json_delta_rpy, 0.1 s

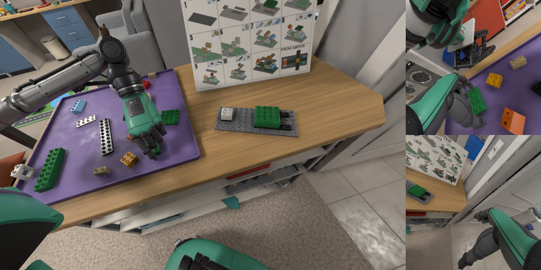R 390 -303 278, 0 0 -100, 100 -1 0, 96, tips 15 -12 123, 21 106 124, 4 106 125, -13 107 122, -28 104 102. L 384 286 25, 0 0 -100, 76 65 0, 52, tips 14 -1 124, 15 -92 125, 6 -43 74, -10 -40 66, -21 -39 59. Base. Camera 233 32 347, 53 30 -79, 34 -93 -13

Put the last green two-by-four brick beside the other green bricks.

{"left": {"grip": 0.51, "thumb": {"thumb_x": 0.0, "thumb_y": -4.3, "thumb_z": 0.0}, "index": {"index_x": -0.1, "index_y": 3.3, "index_z": 0.0}}}
